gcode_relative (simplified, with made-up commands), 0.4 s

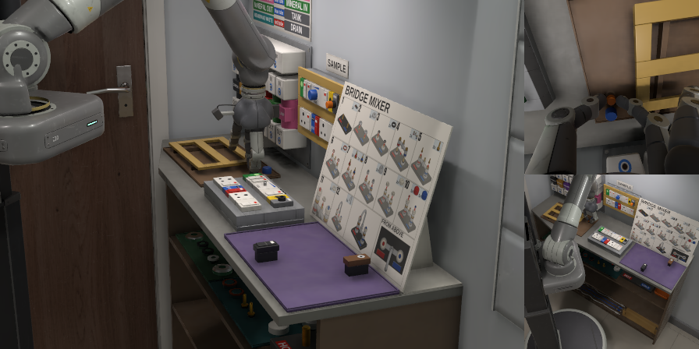R 317 571 33, -4 5 -100, -55 84 7, 15, tips 0 -21 175, 30 119 162, 0 17 178, -30 122 159. Base. Camera 1068 -1284 633, -35 89 -30, 93 36 0

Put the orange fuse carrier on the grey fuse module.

G91 G1 X0.2 Y0.3 Z9.9 A0.0 B0.0 C0.0 S0.0
M100 (thumb) 0.0 3.4 -0.7
M100 (index) 0.0 -3.0 2.9
M100 (middle) 0.0 -5.7 -2.8
M100 (ring) 0.0 -2.0 2.5
